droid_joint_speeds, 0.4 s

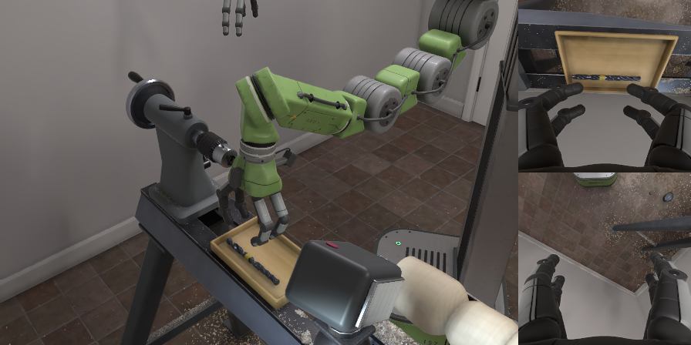R joints -26 106 -11 16 123 144 59, 645 77 1152, 0 0 -100, 0 100 0, 126, tips 18 -74 147, 18 74 147, -18 74 147, -18 -74 147. L joints 59 60 17 43 124 143 31, 415 750 1020, 9 14 -99, -83 56 0, 58, tips 19 37 137, 18 -37 137, -18 -37 138, -18 37 137. Torso joints 648. Camera 169 1419 1649, 26 -77 -58, -96 -29 -4

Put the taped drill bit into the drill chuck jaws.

[0.00, 0.00, 0.00, 0.00, 0.00, 0.00, 0.00, 0.00, 0.000, 0.000, 0.000, 0.000, 0.000, 0.000, 0.000, 0.000, 0.000, 0.000, 0.000, 0.000, -0.01, 0.03, -0.08, -0.02, 0.06, -0.07, 0.07, 0.74, 0.000, -0.032, -0.017, 0.000, 0.034, -0.017, 0.000, 0.034, -0.017, 0.000, -0.033, -0.017, 0.000]
